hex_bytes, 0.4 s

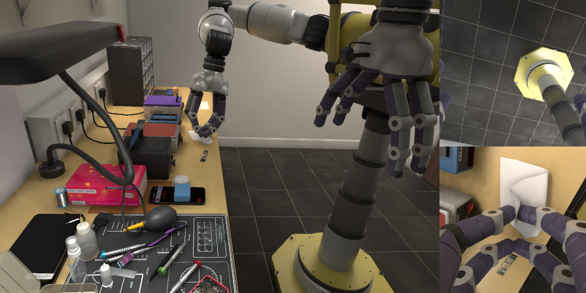R -47 474 1058, -15 97 -17, 92 21 35, 0, tips 29 -6 235, 29 17 235, -29 10 235, -29 -9 234. L 335 257 577, 0 100 0, -31 0 95, 202, tips 29 117 235, 29 -117 234, -29 -117 234, -29 117 234. Camera 521, 3 46 89, 100 -6 0

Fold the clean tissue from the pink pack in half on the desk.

8027EA82692A7F07E0FFF7FE70C8518008F286A80090A8758006F78747FF7FF800800800800000800800800800800800800800800800800800
